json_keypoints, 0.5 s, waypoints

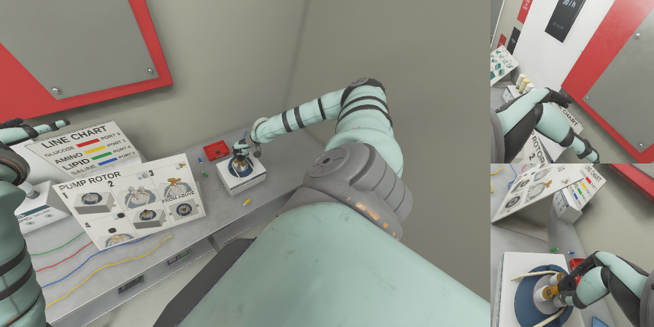R 401 -378 157, -2 0 -100, 92 39 -2, 13, tips 11 22 104, 13 57 105, 5 38 53. L 509 45 522, 62 -75 -22, -76 -65 8, 81, tips 13 10 103, 18 -89 104, 3 -89 105. Base. Head -45 52. Camera 48 -55 724, 44 -44 -79, -71 -71 0
{"right": {"points": [403.5, -378.2, 277.2, 386.3, -384.7, 157.5, 416.4, -371.7, 156.9], "thumb": [11.1, 21.6, 104.1], "index": [13.1, 56.6, 104.9], "middle": [5.2, 37.5, 53.1]}, "left": {"points": [433.9, 135.3, 547.5, 470.8, 12.5, 525.4, 546.8, 77.9, 517.6], "thumb": [12.7, 10.3, 103.3], "index": [17.8, -89.0, 104.3], "middle": [3.4, -89.5, 105.3]}, "base": [0.0, 0.0, 0.000], "head": [-0.784, 0.903]}

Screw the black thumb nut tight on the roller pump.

{"right": {"points": [402.2, -377.5, 277.1, 392.3, -372.4, 157.2, 409.6, -382.5, 157.1], "thumb": [14.5, 40.6, 98.3], "index": [15.4, 39.3, 99.2], "middle": [5.2, 37.1, 53.4]}, "left": {"points": [432.6, 135.0, 547.5, 469.6, 12.2, 525.9, 545.6, 77.7, 518.3]}, "base": [0.7, 0.1, 0.000], "head": [-0.782, 0.901]}
